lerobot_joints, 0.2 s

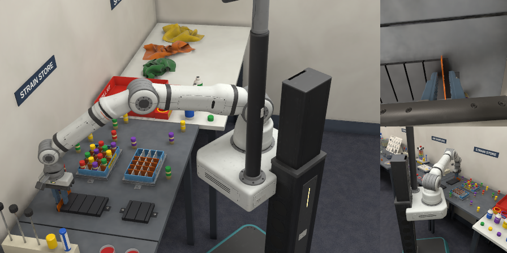R joints -61 70 52 -1 57 -65, 415 632 33, 1 0 -100, 80 59 1, 20. Torso joints 532. Base. Camera -846 1051 1190, 63 -52 -57, -66 -75 -4
{"j1.pos": -60.8, "j2.pos": 70.3, "j3.pos": 51.8, "j4.pos": -0.6, "j5.pos": 57.4, "j6.pos": -65.4, "grip.pos": 18, "t1.pos": 532.1, "forward.pos": 0.0, "left.pos": 0.0, "turn_left.pos": 0.0}

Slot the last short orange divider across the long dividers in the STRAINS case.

{"j1.pos": -60.8, "j2.pos": 70.3, "j3.pos": 51.8, "j4.pos": -0.6, "j5.pos": 57.4, "j6.pos": -65.4, "grip.pos": 0, "t1.pos": 532.1, "forward.pos": 0.0, "left.pos": 0.0, "turn_left.pos": 0.0}
